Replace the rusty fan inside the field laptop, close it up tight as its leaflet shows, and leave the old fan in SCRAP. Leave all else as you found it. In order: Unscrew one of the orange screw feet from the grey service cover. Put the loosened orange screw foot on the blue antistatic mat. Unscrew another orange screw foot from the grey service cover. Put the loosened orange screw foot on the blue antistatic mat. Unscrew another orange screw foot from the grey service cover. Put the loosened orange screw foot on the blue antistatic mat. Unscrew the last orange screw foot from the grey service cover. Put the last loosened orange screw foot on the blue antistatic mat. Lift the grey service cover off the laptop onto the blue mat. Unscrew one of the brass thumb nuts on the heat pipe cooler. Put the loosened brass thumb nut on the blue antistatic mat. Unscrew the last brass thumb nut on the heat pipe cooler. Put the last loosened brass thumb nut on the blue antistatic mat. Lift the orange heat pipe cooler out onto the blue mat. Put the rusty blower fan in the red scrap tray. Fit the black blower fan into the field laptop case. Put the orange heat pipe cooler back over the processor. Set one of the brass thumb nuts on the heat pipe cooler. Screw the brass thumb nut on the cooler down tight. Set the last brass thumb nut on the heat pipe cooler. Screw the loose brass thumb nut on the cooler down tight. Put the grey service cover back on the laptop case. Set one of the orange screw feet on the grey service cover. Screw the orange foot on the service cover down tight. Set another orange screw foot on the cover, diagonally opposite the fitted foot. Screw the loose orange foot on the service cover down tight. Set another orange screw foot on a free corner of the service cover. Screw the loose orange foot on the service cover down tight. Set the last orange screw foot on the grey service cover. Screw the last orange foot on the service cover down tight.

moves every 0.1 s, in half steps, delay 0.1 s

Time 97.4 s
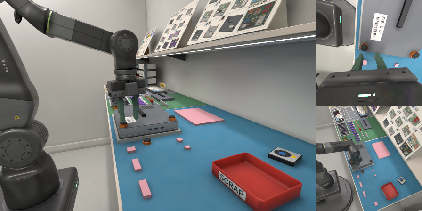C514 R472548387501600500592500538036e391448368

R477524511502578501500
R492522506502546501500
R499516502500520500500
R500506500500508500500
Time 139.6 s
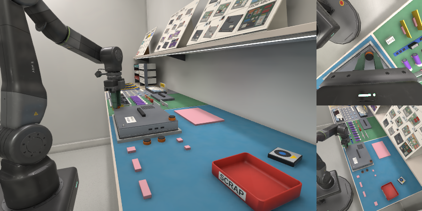C514 R449552449500600500504500600025e401449383

R503500499500378500500
R502500501500378500500
R502500501500378500500
R502500501500378500500
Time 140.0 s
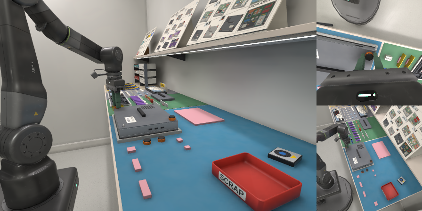C514 R449552449500600500425500566025e401449383

R502500501502378501500
R502500501502378501500
R502500501502378501500
R502498501500378500500
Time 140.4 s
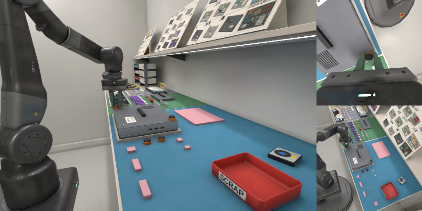C514 R449552449500600500402500482025e401449383

R502498501500378500500
R500498500502378501500
R500498500502378501500
R500498500500378500500
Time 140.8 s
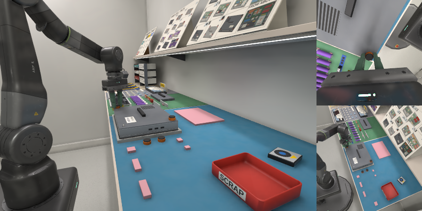C514 R449552449500600500452500412025e401449383

R500498500501376498500
R500498500500378500500
R500498500500378500500
R500498500500378500500
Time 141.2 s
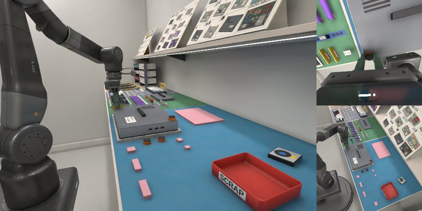C514 R449552449500600500539500408025e401449383

R500498500500386500500
R501498498500428500500
R501498498502472501500
hold
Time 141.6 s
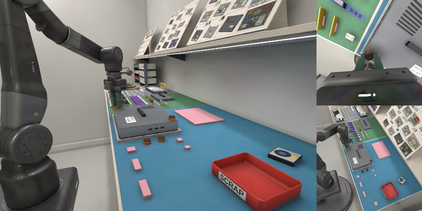C514 R449552449500600500581500442025e401449383

R501498498500500500500
hold
R501498498500502500510
R501498498500506500506
R501498498500520500500
R501498498500558500500
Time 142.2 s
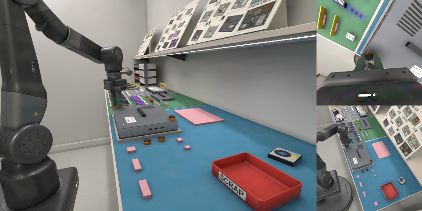C514 R449552449500600500579500439025e401449383

R501498498500598500500
R498500499500618500500
R498500499500622500500
R501500498500622500500
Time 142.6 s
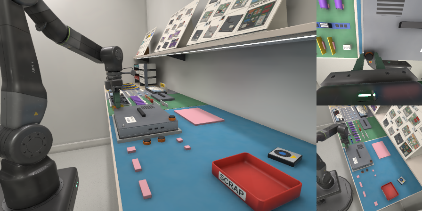C514 R449552449500600500521500402031e401449383

R501500498500622500500
R500500500500622500500
R498500499500622500500
R501500498500622500500
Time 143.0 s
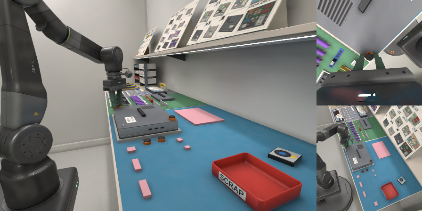C514 R449552450500600500436500423031e401449383

R501500498500622500500
R500500500500622500500
R498498499500622500500
R501498498500622500500
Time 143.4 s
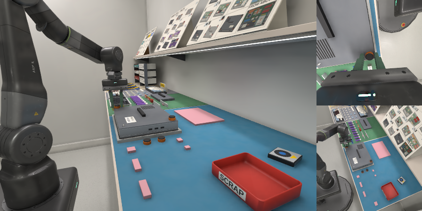C514 R449552450500600500400500502031e401449384

R501498498500622500500
R501500498500622500500
R498500499500622500500
R500500500500622500500
